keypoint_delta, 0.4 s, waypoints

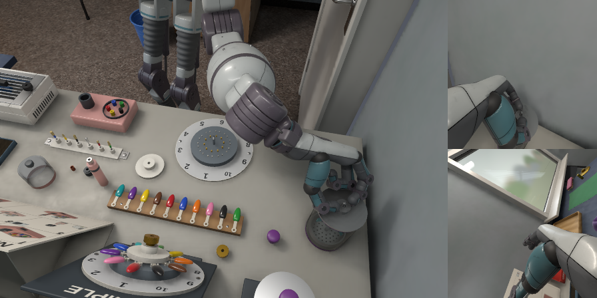R -653 310 613, 26 -5 -97, -96 13 -26, 119, tips 21 -14 152, 30 130 154, 6 130 155. L 229 537 255, 28 71 -65, -92 0 -40, 10, tips 24 -36 134, 26 -76 136, 9 -56 79. Base. Camera 670, 0 81 59, 100 0 0

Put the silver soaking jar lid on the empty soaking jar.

R500500500 L498501498510500505492500497t501492496i501507496m500501500
